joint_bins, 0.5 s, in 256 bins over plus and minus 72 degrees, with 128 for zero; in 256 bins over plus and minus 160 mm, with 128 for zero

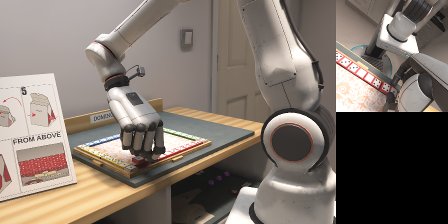R joints 9 14 109 -27 105 157, 438 -61 45, 10 -4 -99, -93 36 -11, 9, tips 24 44 155, 25 85 157, 9 64 89, -14 60 79, -31 59 72. Torso joints 449. Base. Camera 50 648 372, 39 -89 -24, -92 -40 -2

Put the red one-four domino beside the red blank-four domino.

127 128 129 129 125 133 0 128 128 128 128 128 128 128 128 128 128 128 128 128 128 128 128 128 128 128
